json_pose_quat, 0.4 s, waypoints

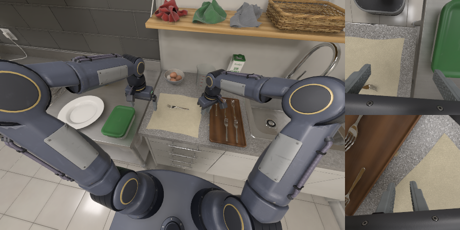R 502 -80 82, 0 0 -100, -66 75 0, 25. L 415 236 156, 0 0 -100, 1 100 0, 110. Base. Head 11 54. Camera 45 15 636, 58 12 -81, 20 -98 0
{"right": {"position": [0.502, -0.080, 0.082], "rotation": [0.002, -0.354, 0.935, -0.001], "gripper": 0.025}, "left": {"position": [0.415, 0.236, 0.156], "rotation": [0.000, -0.007, -1.000, 0.001], "gripper": 0.110}, "base": [0.000, 0.000, 0.000], "head": [0.199, 0.937]}

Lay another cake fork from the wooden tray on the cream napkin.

{"right": {"position": [0.458, -0.190, 0.062], "rotation": [0.003, -0.124, 0.992, 0.000], "gripper": 0.028}}
